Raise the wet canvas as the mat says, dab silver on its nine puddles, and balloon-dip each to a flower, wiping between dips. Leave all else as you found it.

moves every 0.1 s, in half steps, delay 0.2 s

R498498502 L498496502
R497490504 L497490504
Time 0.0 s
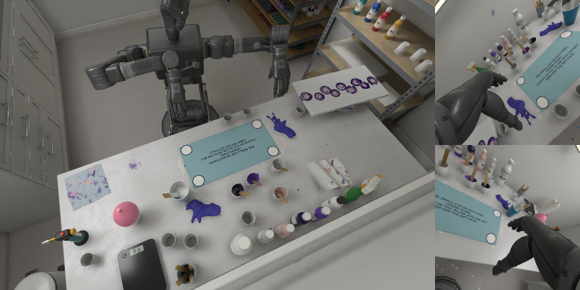C562 R454710412500600500515500401096t515488623i521606624m504606625r487607622l472604602e372670423 L562699435500600500485500599096t515512623i521394624m504394625r487393622l472396602e576702515

R497476505498500500500e504486503 L497476505498500500500e500484502
R497456505e502472509 L496456507e498470502
R497440505e501462513 L497440505e498460491
R497448504e502464511 L497446504e497466483
R498454502e502464511 L498452500e497468487
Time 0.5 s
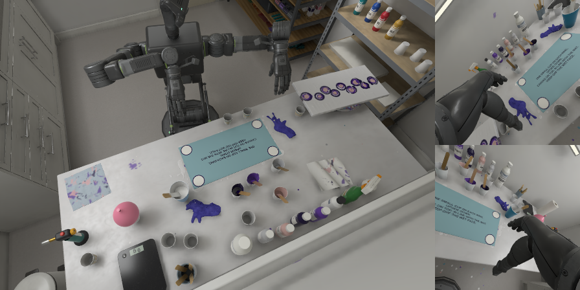C562 R454704412500600499515499401096t515488623i521606624m504606625r487607622l472604602e372667424 L562694435500600499485501599096t515512623i521394624m504394625r487393622l472396602e576699514

R498458500e502462511 L498458500e497464495
R498456500e500458512 L498454500e496460499
R498454500e500458512 L496452501e497460495
R498460500e500462510 L496458499e495466493
R498468500e500466508 L496468497e496468499
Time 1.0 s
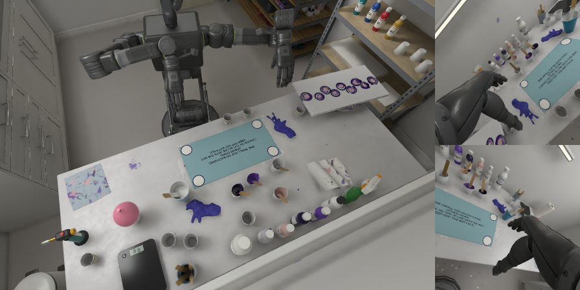C562 R454692412500600499515499401096t515488623i521606624m504606625r487607622l472604602e372656427 L562681435500600499485501599096t515512623i521394624m504394625r487393622l472396602e575689511

R498482498e501476504 L499482496e497476504
R498494498502500500500 L498492498502500500500
hold
hold
hold
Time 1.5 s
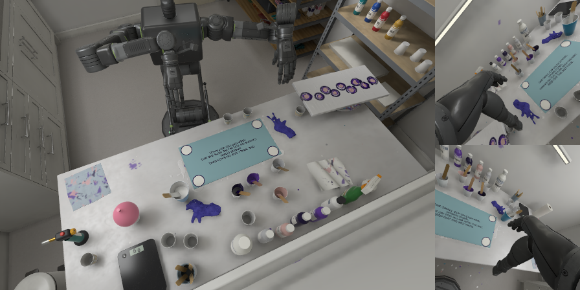C562 R454688412500600500515501401096t515488623i521606624m504606625r487607622l472604602e372651428 L562678435500600500485500599096t515512623i521394624m504394625r487393622l472396602e574684511

hold
hold
Lr500502500
Li501500500m501500500r500520501l501508504
Li502500500r501552487l503537506
Lm502500500r502563457l507561486
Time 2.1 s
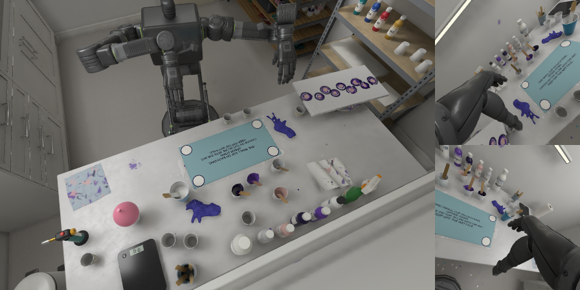C562 R454688412500600500515500401096t515488623i521606624m504606625r487607622l472604602e372651428 L562677435500600500485500599096t515512623i521394624m504394625r488395622l472396602e574684510

Li502500500r502543447l506555457
Lr502515460l505528453
Lr501502486l501504471
Lr500500498l500499491
Lr500500498l500499497
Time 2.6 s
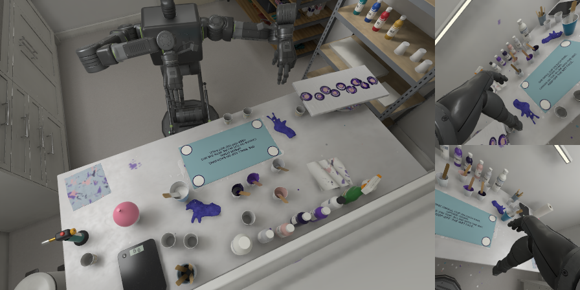C562 R454688412500600500515500401096t515488623i521606624m504606625r487607622l472604602e372651428 L562677435500600500485500599096t515512623i524395624m506394625r490460569l479462563e574684510

Rr500499500 Lr500499497
Ri501500500m501500500r500480501l501492504 Lr500500498l500500499
Ri502500500m502500500r501448487l503463506 Lr500500498
Rr502437457l507439486
Ri502500500r502457447l507445457
Rr502485460l504472453
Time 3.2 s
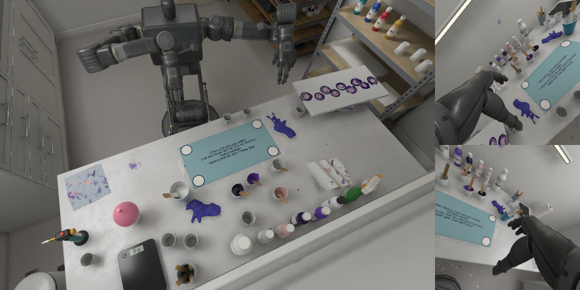C562 R454688412500600500515500401096t515488623i522605624m505606625r488569617l473581609e372651428 L562677435500600500485500599096t515512623i524395624m506394625r490460567l479461560e574684510

Rr501498486l501496471
Rr500500498l500501493
R499498506503500496500t500502501i500494501m500497500r500500497l500501497 L494498501t500497501i500506501m500503500
R508504522515502485500t500508501i500489501m500492500l500500498 L479500494498500508500t500492501i500511501m500508500
R520508543535504468500t500511501i500486501m500488500 L457504483496500520500t500488501i500514501m500512500
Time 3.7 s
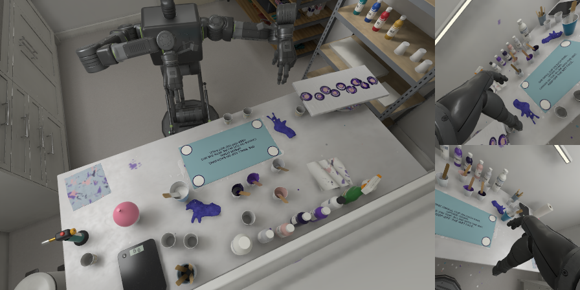C562 R454688412500600500515500401096t515488623i524605624m506606625r490540570l479539562e372651428 L562677435500600500485500599096t515512623i524395624m506394625r490460566l479461560e574684510

R538506571561508449500t500512501i500488500m500488500 L426516464493500535500t500489500i500512500m500512500
R551496590583514435500t500512500i500496500m500488500 L402526449492500547500t500488500i500504500m500512500
R554474597598520430500t500505500i500496500m501495500 L386536438492500558500t500495500i500504500m500505500
R548450592604524432500t500505500m501495500 L384538437491500562500t500495500m500505500
R537424577605528438500t500505500i500497500m500498500r500500499 L382538437489500561500t500491500i500505500m500503500r500500499l500500499
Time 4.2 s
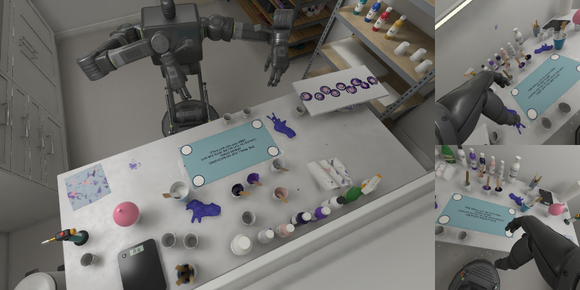C562 R462689425529590533514530406073t515502625i524589626m506591625r490540567l479539560e368661425 L549680429480598497485500599073t515498624i524411626m506409625r490460566l479461560e574687508

R526406563608528443500t500516500i499492500m500492499r500500497l500501498 L384538437489500561500t500498500i500501500m500502500r500499500l501500500
R512388541611530447500t500503500i500499500m500498500r500500499l501500500 L382540437489500561500t500491500i500504500m500505500r500500499l500500499
R498380518612528452500t500497500m500501500r500500501 L390540441490500557500t500503500i500499500m501500500r500500501l500500501
R485374493615526456500l500500501e476562509 L408532452493500545500
R473376472616524461500r500500501 L433522468494500531500m500498500e476552479
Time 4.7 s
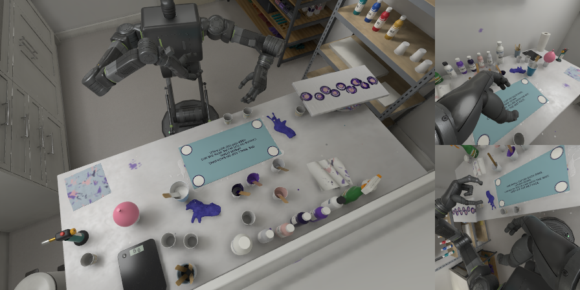C562 R473668443571515569528584454053t515515625i523583626m506583625r490540565l479539559e364681424 L520689413436576491486500599061t515490624i524415626m506414625r490460566l479461559e571699501

R461382449618522463500 L464508484496500518500
R452394435617520467500
R442408417617516469500
R433420407615512469500
R428440395614510470500 L498498502
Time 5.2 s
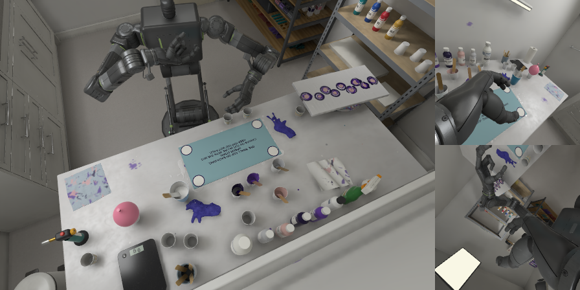C562 R465635431573436521556575536064t515507625i524586626m506587625r490540566l478539560e355695427 L506694405419557488486500599064t515493624i524414626m506414625r490460567l478461560e567709497

R423456390612506470500
R419476387612504470500
R417494387610502470500
R415514388610500470500
R416530393608498469500
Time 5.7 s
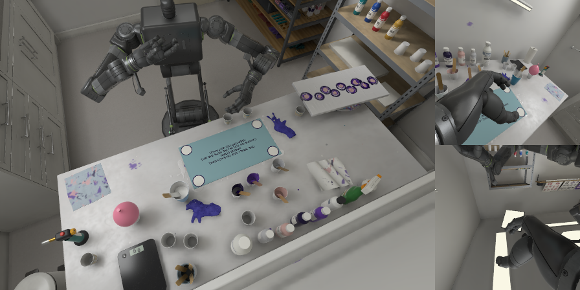C562 R448624403556433451569505572064t515507625i524586626m506587625r490540566l478539560e345700433 L506694405419557488486500599064t515493624i524414626m506414625r490460567l478461560e567710497

R415548399611496468500
R415562407613496466500
R417578419614494464500
R420592432616494463500
R427604450616494461500
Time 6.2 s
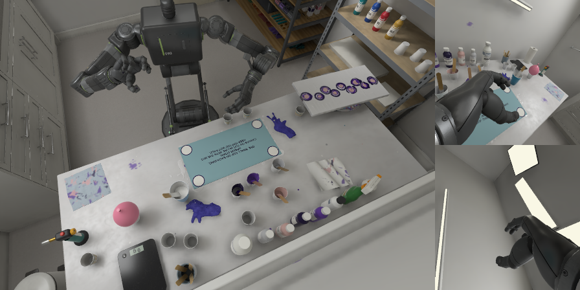C562 R429634378547480414560436548064t515507625i524586626m506587625r490540566l478539560e333699440 L506694405419558488486500599064t515493624i524414626m506414625r490460567l478461560e567710497

R432608465616494461500
R439608487612494462500
R446606503608496463500
R453602521605496465500
R460594535601496466500
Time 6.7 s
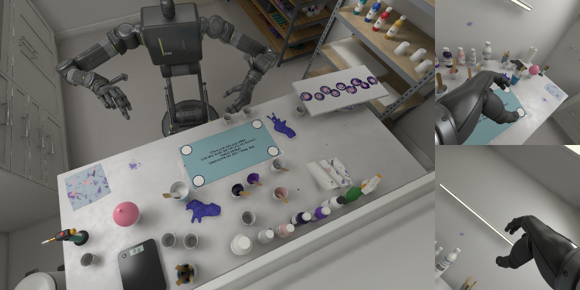C562 R413661367556543429533410472064t515507625i524586626m506587625r490540566l478539560e319689452 L506694405419558488486500599064t515493624i524414626m506414625r490460567l478461560e567710497

R463588550603496468500e473468543
R467588569611494468500
R471574580606494471500
R478554577589494475500
R486532556560496484500
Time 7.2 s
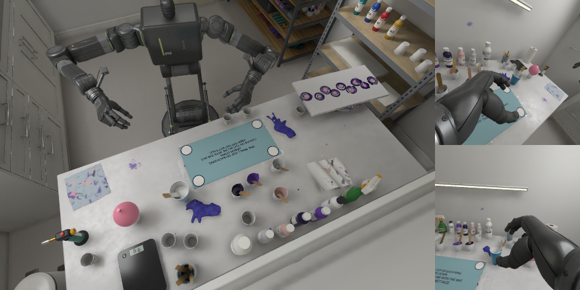C562 R403688380576564487513466407064t515507625i524586626m506587625r490540566l478539560e310681466 L505694405419558488486500599064t515493624i524414626m506414625r490460567l478461560e567709497

R494512529532496492500
R500502510
hold
hold
hold
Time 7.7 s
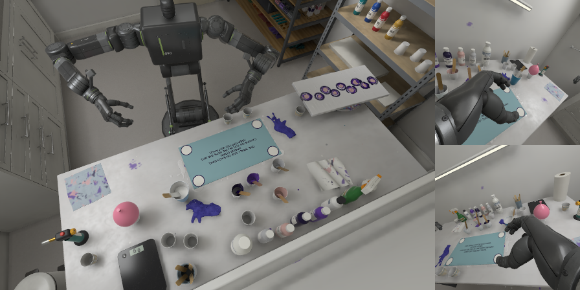C562 R400694390582557512514500401064t515507625i524586626m506587625r490540566l478539560e308682469 L505694406419558488486500599064t515493624i524414626m506414625r490460567l478461560e567709497

R500498502
hold
hold
R500498502 L500496502
hold
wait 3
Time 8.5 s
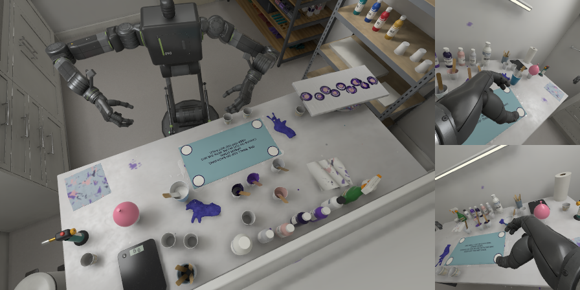C562 R400694390581557512515500401064t515507625i524586626m506587625r490540566l478539560e308682469 L505693406419558488486500599064t515493624i524414626m506414625r490460567l478461560e567709497

B501497505
B502490515
B504481528
B507473540
R490500498 B509467550
B511461559
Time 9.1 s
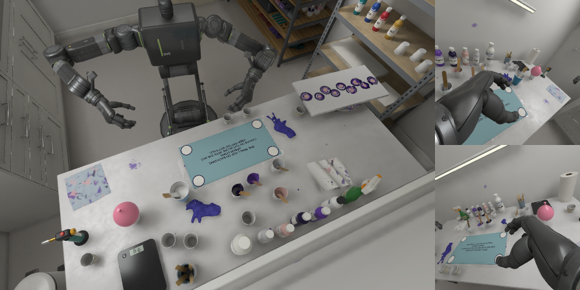C562 R404693387580557516520500402064t515507625i524586626m506587625r490540566l478539560e307682462 L508693408420557484480500598064t515493624i524414626m506414625r490460567l478461560e564709501

B512455567
B514451574
B515448579
B517447582
B517446582
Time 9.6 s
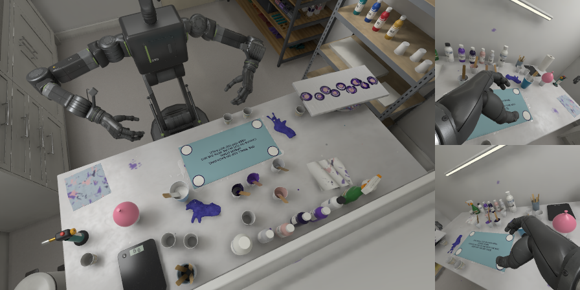C562 R414693373575557534542500409064t515507625i524586626m506587625r490540566l478539560e303682426 L510693417426557466459500591064t515493624i524414626m506414625r490460567l478461560e546709519

B516446582
B515448579
B514452574
B513455569
B511461560
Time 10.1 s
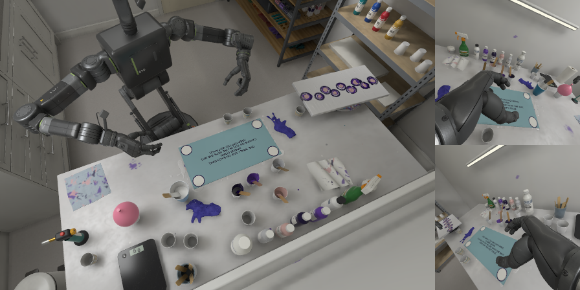C562 R433693357560557556568500427064t515507625i524586626m506587625r490540566l478539560e313682369 L511693429440558445432500574064t515493624i524414626m506414625r490460567l478461560e511709539

L504500503 B509467550
B507474539
B505481528
B503490516
hold
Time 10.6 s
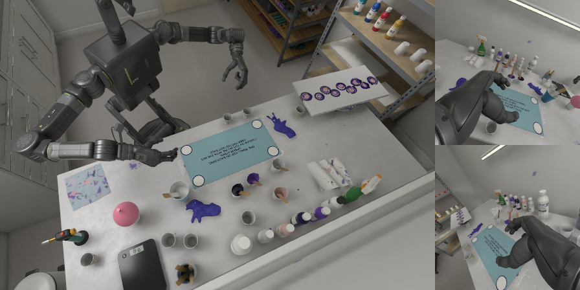C562 R446694351550557565579500439064t515507625i524586626m506587625r490540566l478539560e326682344 L511693435450558435421500561064t515493624i524414626m506414625r490460567l478461560e492709544

hold
hold
hold
hold
hold
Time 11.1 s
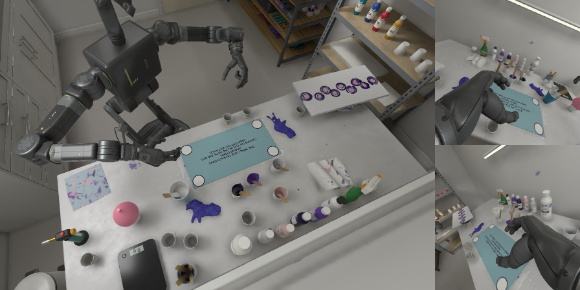C562 R447693352549557566580500440064t515507625i524586626m506587625r490540566l478539560e327682342 L512693436451557435420500560064t515493624i524414626m506414625r490460567l478461560e491709544

hold
hold
R501498504t500502500i500499500m500498500 L507514504505500497500
R505500505t500505500i500496500m500495500 L519532506510500492500
R507502507 L534562511519500486500
R509502508t500501500i500500499m500499500 L546584514524500482500
